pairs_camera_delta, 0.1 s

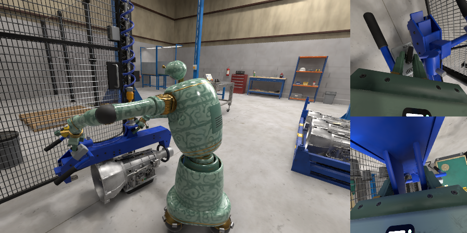R -400 139 1470, -63 70 -35, 67 26 -69, 64. L -619 192 981, -38 74 55, -18 -64 74, 20. Base. Camera 1160, 3 -96 -29

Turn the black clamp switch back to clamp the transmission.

R: position x=-6 y=-2 z=+2 rotation rx=-0.3 ry=+3.0 rz=+1.2 grip=-10 | L: position x=-1 y=+1 z=+1 rotation rx=-3.7 ry=-5.7 rz=-6.0 grip=-20 | base forward=+0 left=+0 turn_left=+0.0
